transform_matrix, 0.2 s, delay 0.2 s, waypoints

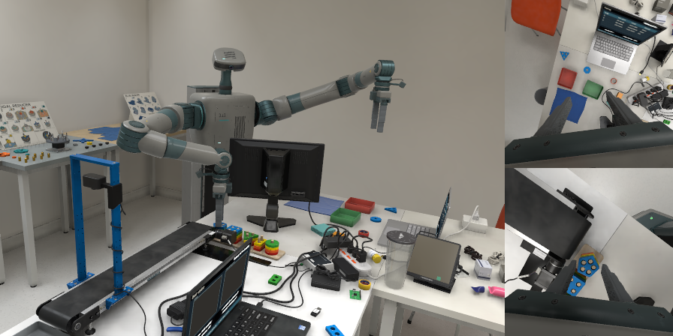R 460 -244 77, 1 0 -100, -82 57 -1, 62. L 605 465 445, 1 0 -100, 84 -55 0, 84. Base. Camera 1809 -1034 732, -79 55 -26, 56 83 5
right matrix: -0.575 -0.818 0.013 0.460 -0.818 0.575 -0.001 -0.244 -0.007 -0.011 -1.000 0.077; gripper: 0.062
left matrix: 0.548 0.836 0.005 0.605 0.836 -0.548 0.004 0.465 0.006 0.002 -1.000 0.445; gripper: 0.084
base: 0.000 0.000 0.000

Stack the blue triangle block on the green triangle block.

right matrix: -0.575 -0.818 0.013 0.460 -0.818 0.575 0.000 -0.345 -0.007 -0.011 -1.000 0.138; gripper: 0.083
left matrix: 0.549 0.836 0.003 0.599 0.836 -0.549 0.002 0.553 0.003 0.002 -1.000 0.320
